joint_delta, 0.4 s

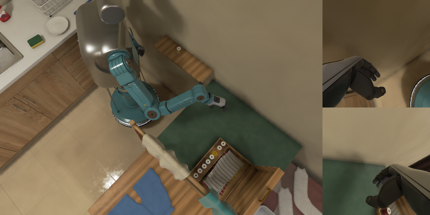R joints 25 37 7 98 21 -81 16, 527 -490 968, 6 -10 -99, 93 -36 10, 39, tips 15 20 124, 21 74 126, 4 74 126. L joints 2 34 -66 65 -11 -39 118, 163 293 513, -26 -21 -94, -72 -60 34, 30, tips 15 -24 124, 21 -69 125, 4 -69 125. Torso joints 345. Base. Camera 161 -876 2226, 4 35 -94, 97 -25 -6

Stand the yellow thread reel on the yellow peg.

R530467419566522469464501t500499500i500501500m500501500 L500500500500500500500501t500500500 B500500500
